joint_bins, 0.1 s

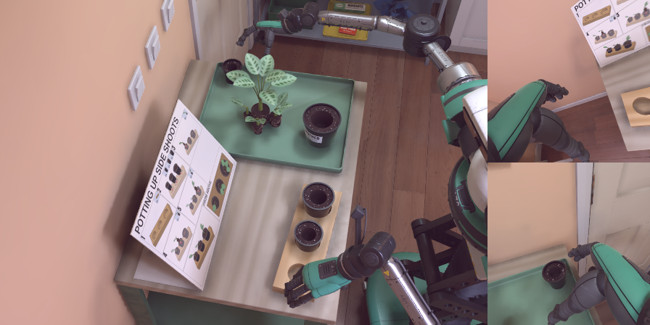R joints 83 81 -77 63 -81 35 -138, 595 -638 124, 51 40 -76, 61 -79 0, 96, tips 15 -12 123, 24 105 124, 6 106 126, -10 40 66, -21 39 60. L joints 90 58 -51 112 69 -97 45, 511 229 265, 0 0 -100, -100 0 0, 96, tips 15 12 123, 21 -106 124, 4 -106 125, -13 -107 122, -28 -104 102. Torso joints 233. Base. Camera 662 782 1561, -1 -57 -82, -100 6 -3

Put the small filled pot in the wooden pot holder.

127 118 130 111 134 128 120 255 128 128 128 128 128 128 128 128 128 128 128 128 128 128 128 128 128 128 128 128 128 128 255 128 128 128 128 128 128 128 128 128 128 128 128 128 128 128 128 128 128 128
